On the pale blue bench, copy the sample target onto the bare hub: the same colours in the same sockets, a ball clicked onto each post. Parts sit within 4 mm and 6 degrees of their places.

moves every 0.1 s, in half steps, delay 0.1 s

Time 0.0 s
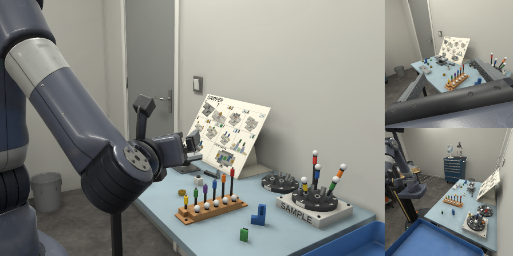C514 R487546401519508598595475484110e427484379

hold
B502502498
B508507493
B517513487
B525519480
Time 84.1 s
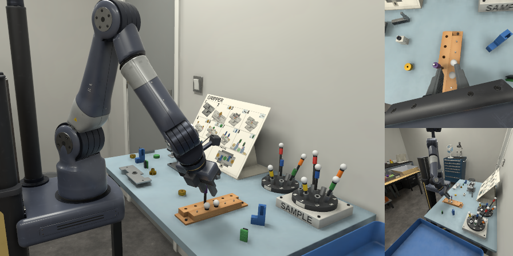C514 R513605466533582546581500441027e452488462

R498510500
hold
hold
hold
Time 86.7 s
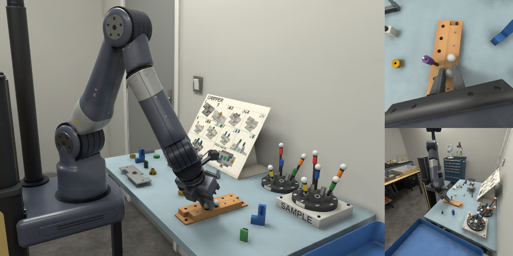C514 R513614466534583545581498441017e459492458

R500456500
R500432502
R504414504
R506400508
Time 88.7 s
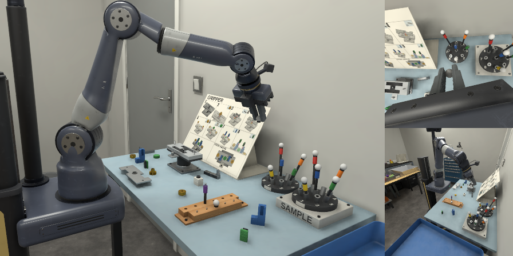C514 R557557506537583541574500433017e454486481

R578552544502504498500
R568568537502504500500
R551580525
R533590516500502498500
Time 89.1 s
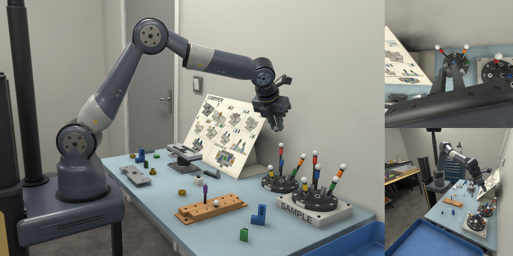C514 R572566515538583541573500431017e471497485

R518588509
R506572502
R500550498
R498524496
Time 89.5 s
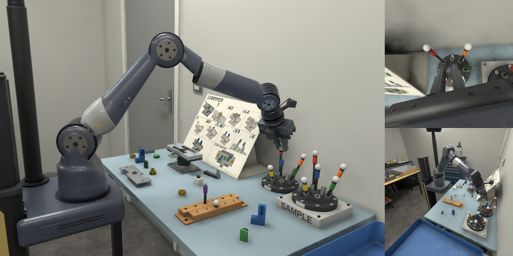C514 R580586519539583540572500431017e480505487

hold
R498498498
hold
R498498500
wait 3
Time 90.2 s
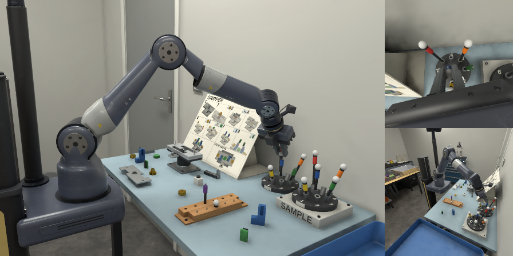C514 R580590519539583540572500431017e482506487

hold
R498498500
R500498506
R504498510498500498500
R504498510
R502500508
R502502508
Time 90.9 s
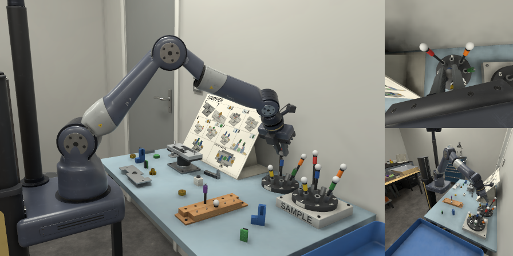C514 R581590520540583540572499431017e482506488

R504504508
R502504506
R500504502
R498504498
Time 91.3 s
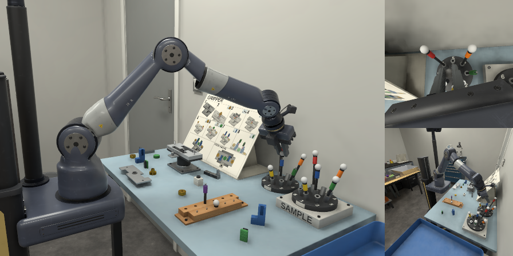C514 R582591522540583539572499431017e483508489

R498506498
R498508498
R498510500
R498510500
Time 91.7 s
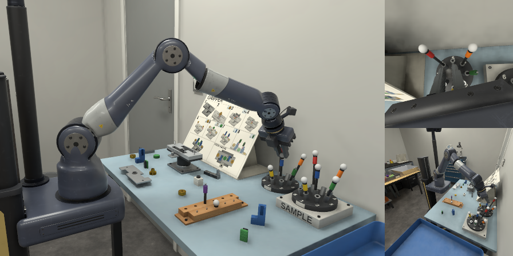C514 R582593522540583540572499431017e484508489

R498510498
R498514498
R498518498
R496522500
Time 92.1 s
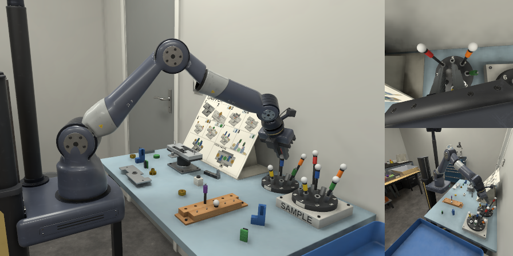C514 R582593522541582540572498431017e484509489

R496528500
R500498500500500502500
R498498500
hold
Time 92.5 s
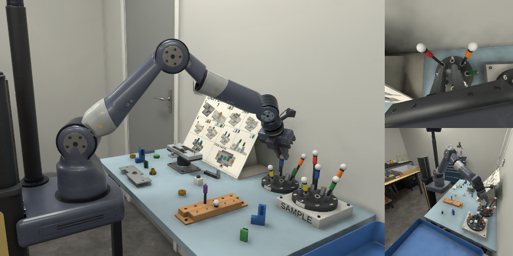C514 R582594522541582540572498430017e484509489

hold
hold
hold
R496500500500500500510
hold
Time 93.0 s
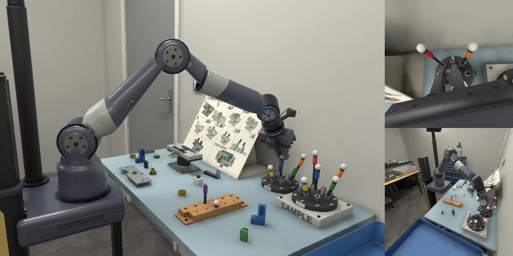C514 R582594522540582540572498430017e484509489

hold
hold
R498490498
R496472496
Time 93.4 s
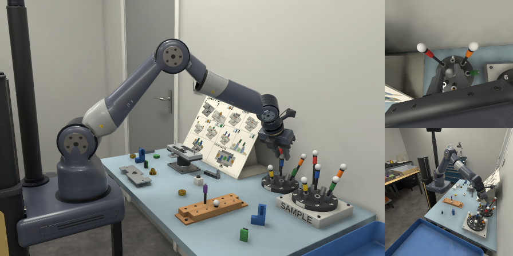C514 R582594522540582540572499431027e484508489

R485458489500496500500
R458466466502488500500
R433484445502484500500
R421498434504480500500
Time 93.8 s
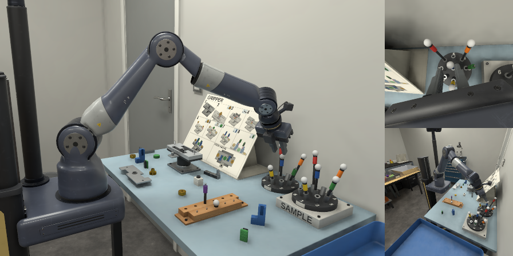C514 R576587517538582543576499435027e480504487

R416510432504478500500
R416518430504478498500
R414520432504478498500
R419522434504480500500
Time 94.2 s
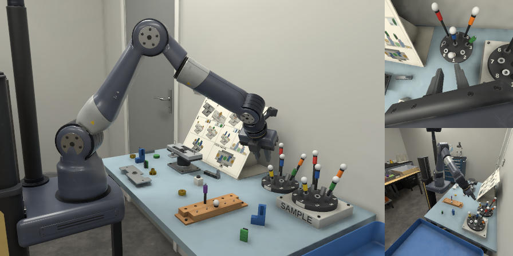C514 R558590502532580550585499447027e471496478

R416522432504480500500
R416522432504478500500
R419522434504478500500
R418526432502478500500
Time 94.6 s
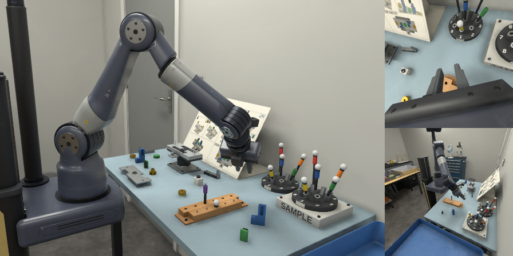C514 R539595488524578557592500462027e466493470

R419528434502480500500
R425532440504480500500
R437538449502484500500
R458542466500490500500
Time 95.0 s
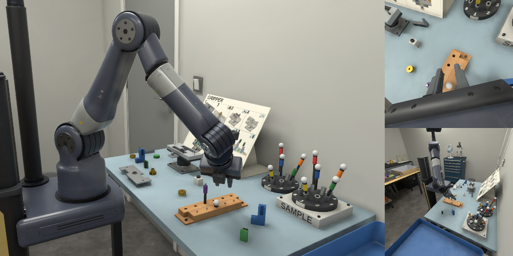C514 R523602474516577562597500476027e463494461

R481536485500494500500
R494520496
hold
hold
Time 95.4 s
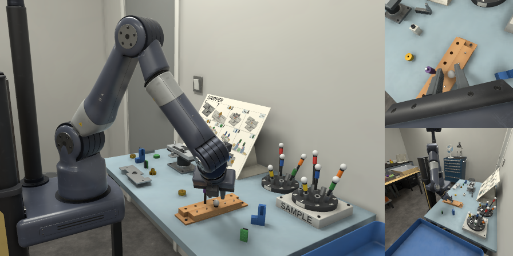C514 R519608471514576563598500479027e466497456

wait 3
R500500500
R502500500
hold
hold
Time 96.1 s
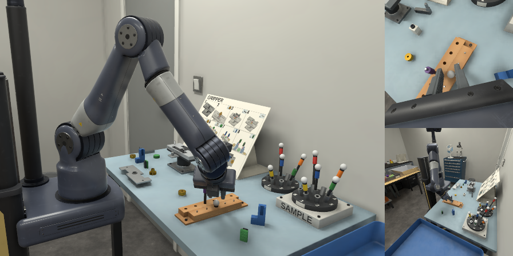C514 R519608470514577563598500479027e466497456

R498512500
R496524500498500498500
R496526500
R498520502
